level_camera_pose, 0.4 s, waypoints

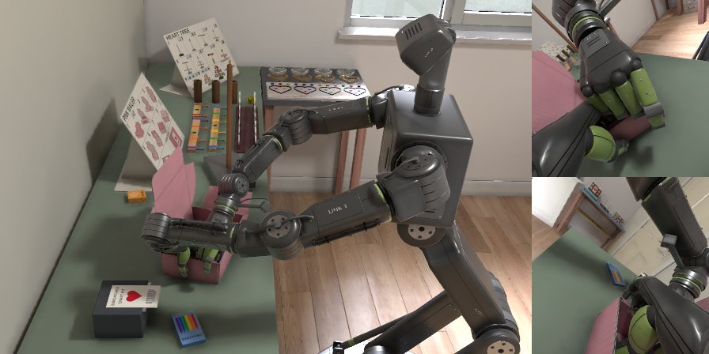R -100 927 1171, -18 95 -25, -24 -29 -93, 39, tips 15 9 116, 15 84 116, 7 43 74, -10 40 66, -21 39 60. L -168 948 1179, 3 100 -1, -27 0 -96, 6, tips 14 -39 124, 21 -60 125, 5 -60 123, -13 -64 121, -27 -58 109. Base. Camera 1755, 2 49 87, 100 -4 0
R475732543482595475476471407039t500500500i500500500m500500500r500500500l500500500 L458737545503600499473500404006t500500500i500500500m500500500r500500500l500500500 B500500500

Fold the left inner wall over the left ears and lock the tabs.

R476737544485596477475474407039m499500508l499500500 L458737547503600500473501404033t501518500i500489500m500489501r500491501l500487500
